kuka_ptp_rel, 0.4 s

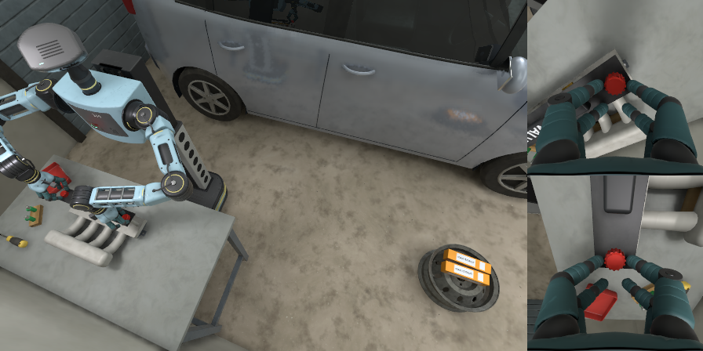R joints 87 57 -94 123 -95 86 -116, 393 -183 975, 1 0 -100, 100 5 1, 29, tips 19 -23 131, 19 23 131, -19 18 129, -19 -18 130. L joints 69 48 -74 117 -102 96 122, 413 155 975, 1 0 -100, 56 83 0, 30, tips 19 23 130, 19 -23 131, -19 -18 129, -19 18 129. Torso joints 743. Base. Camera 511 877 1950, -42 -21 -88, -34 94 -6

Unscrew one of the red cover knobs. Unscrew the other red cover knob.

R: PTP_REL {A1 0.19, A2 -0.34, A3 -0.16, A4 2.74, A5 -0.27, A6 0.11, A7 53.17}
R: GRIP(29.7)
R: SET_index({index_x 0.0, index_y 1.9, index_z 0.0})
R: SET_middle({middle_x 0.0, middle_y 1.5, middle_z 0.1})
R: SET_ring({ring_x 0.0, ring_y -1.3, ring_z 0.1})
L: PTP_REL {A1 1.88, A2 0.75, A3 -2.40, A4 3.01, A5 1.18, A6 -1.16, A7 -47.10}
L: GRIP(29.9)
L: SET_middle({middle_x 0.0, middle_y -1.6, middle_z 1.1})
L: SET_ring({ring_x 0.0, ring_y 1.1, ring_z 1.1})
SET_torso({t1 -1.2})
